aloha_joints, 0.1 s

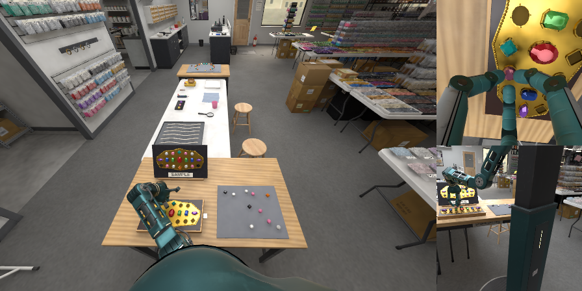R joints -25 22 81 -36 -85 -117, 519 132 61, 0 0 -100, -76 65 0, 15, tips 0 -16 153, 14 8 153, -13 8 153. Torso joints 791. Base. Head -19 45. Camera 107 -27 833, 67 -24 -71, -33 -94 0
[-0.433, 0.388, 1.411, -0.627, -1.486, -2.044, 0.10, 0.000, -0.016, 0.153, 0.014, 0.008, 0.153, -0.013, 0.008, 0.153, 0.791, 0.000, 0.000, 0.000, -0.339, 0.786]

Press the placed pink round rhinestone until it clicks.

[-0.432, 0.388, 1.405, -0.627, -1.480, -2.041, 0.03, 0.000, -0.010, 0.153, 0.008, 0.005, 0.153, -0.008, 0.005, 0.153, 0.791, 0.000, 0.000, 0.000, -0.339, 0.786]
